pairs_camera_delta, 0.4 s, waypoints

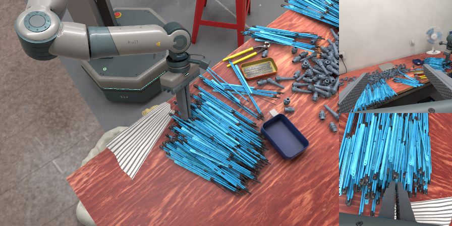R 52 5 970, 14 81 58, -63 52 -57, 4. L 297 -820 1079, 31 87 -40, -95 31 -6, 128. Camera 913, -9 -46 -88

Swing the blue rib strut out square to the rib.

R: position x=-6 y=+8 z=-4 rotation rx=+2.2 ry=+1.9 rz=+1.4 grip=+1 | L: position x=+0 y=+0 z=+0 rotation rx=-0.1 ry=+0.0 rz=+0.0
